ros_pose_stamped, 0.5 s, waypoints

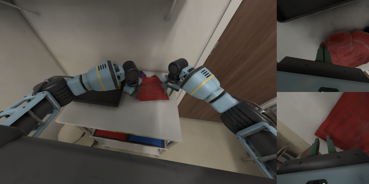R 596 -126 40, 1 0 -100, 49 87 0, 24. L 541 87 42, 6 -6 -100, 88 -47 8, 2. Base. Head 8 50. Camera 177 11 517, 64 9 -76, 15 -99 0
right_pose: {position: {x: 0.5962, y: -0.1262, z: 0.0399}, orientation: {x: 0.251, y: 0.968, z: 0.002, w: 0.002}}
right_gripper: {position: 0.0243}
left_pose: {position: {x: 0.5415, y: 0.0871, z: 0.0424}, orientation: {x: 0.858, y: 0.512, z: 0.011, w: 0.042}}
left_gripper: {position: 0.0020}
base: {forward: 0.0000, left: 0.0000, turn_left: 0.000}
head: {pan: 0.146, tilt: 0.867}

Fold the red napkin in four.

right_pose: {position: {x: 0.5809, y: -0.1218, z: 0.0187}, orientation: {x: 0.273, y: 0.962, z: 0.001, w: 0.001}}
left_pose: {position: {x: 0.5415, y: 0.0868, z: 0.0425}, orientation: {x: 0.858, y: 0.511, z: 0.011, w: 0.041}}
left_gripper: {position: 0.0000}
base: {forward: 0.0001, left: 0.0006, turn_left: -0.001}
